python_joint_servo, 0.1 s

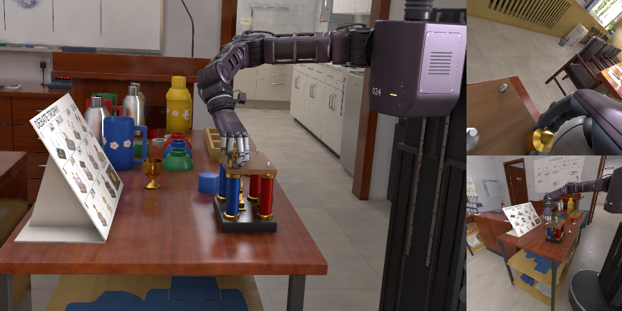R joints 86 39 -100 90 117 -53 -56, 490 -63 929, 0 -1 -100, -7 100 -1, 18, tips 11 24 104, 20 54 105, 5 54 104, -8 33 53, -17 33 48. Torso joints 681. Base. Camera 1051 1065 1245, -43 -87 -23, -90 43 5
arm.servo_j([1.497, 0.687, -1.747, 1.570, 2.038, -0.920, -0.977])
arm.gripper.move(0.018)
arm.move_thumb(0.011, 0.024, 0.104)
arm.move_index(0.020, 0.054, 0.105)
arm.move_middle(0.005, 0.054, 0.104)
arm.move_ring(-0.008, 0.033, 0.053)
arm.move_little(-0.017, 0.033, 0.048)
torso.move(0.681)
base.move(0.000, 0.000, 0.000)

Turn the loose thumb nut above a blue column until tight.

arm.servo_j([1.624, 0.743, -1.932, 1.764, 1.770, -0.627, -0.365])
arm.gripper.move(0.003)
arm.move_thumb(0.015, 0.042, 0.098)
arm.move_index(0.018, 0.045, 0.102)
arm.move_middle(0.005, 0.048, 0.102)
arm.move_ring(-0.008, 0.033, 0.051)
arm.move_little(-0.017, 0.033, 0.046)
torso.move(0.678)
